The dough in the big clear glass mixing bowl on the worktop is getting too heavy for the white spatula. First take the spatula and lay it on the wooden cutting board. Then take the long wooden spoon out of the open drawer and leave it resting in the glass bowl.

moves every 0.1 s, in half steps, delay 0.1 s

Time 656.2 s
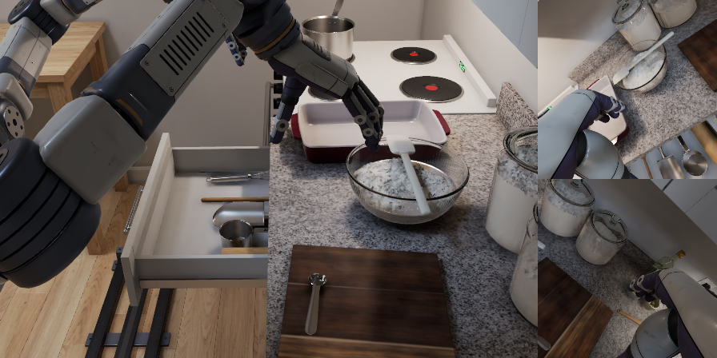C533 R514593412500600500600500499096t515488623i521606624m504606625r487607622l472604602e446574347 L468610524500600500400500501096t515512623i521394624m504394625r487393622l472396602e377599555

hold
B500502497
B500507489
B500514478
B500521466
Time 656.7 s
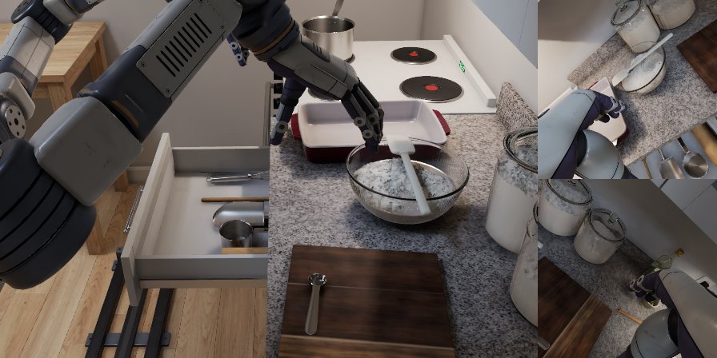C533 R514593411500600500600500497096t515488623i521606624m504606625r487607622l472604602e445574347 L470610523500600500400500503096t515512623i521394624m504394625r487393622l472396602e378599556

B500528456
B498534447
B496541438
B495545430
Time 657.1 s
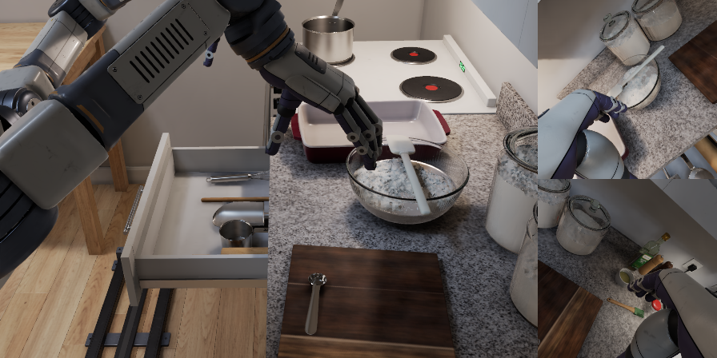C533 R512593402500600500599500484096t515488623i521606624m504606625r487607622l472604602e436574348 L484610519500600500401500516096t515512623i521394624m504394625r487393622l472396602e395599563

B492549424
B488551422
B485553418
B482552418
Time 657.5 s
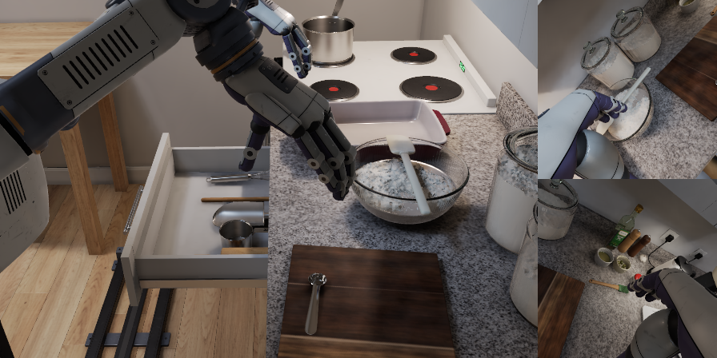C533 R502593390500600500593500462096t515488623i521606624m504606625r487607622l472604602e418574354 L501610510500600500407500538096t515512623i521394624m504394625r487393622l472396602e423598573

B479550419
B477548421
B475543425
B475538431
